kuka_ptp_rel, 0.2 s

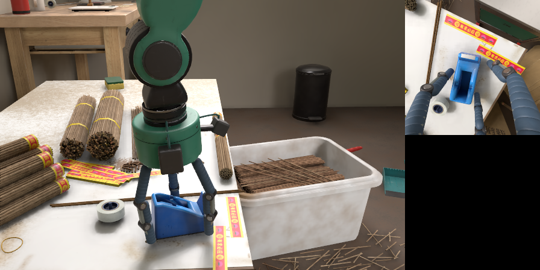R joints 6 27 74 65 -20 18 -54, 567 -91 22, -6 -10 -99, -92 39 2, 95. Torso joints 159. Camera 532 471 409, -1 -93 -37, -100 2 -1

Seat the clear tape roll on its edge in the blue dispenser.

PTP_REL {A1 -0.07, A2 0.38, A3 0.31, A4 -0.63, A5 -0.71, A6 0.04, A7 1.02}
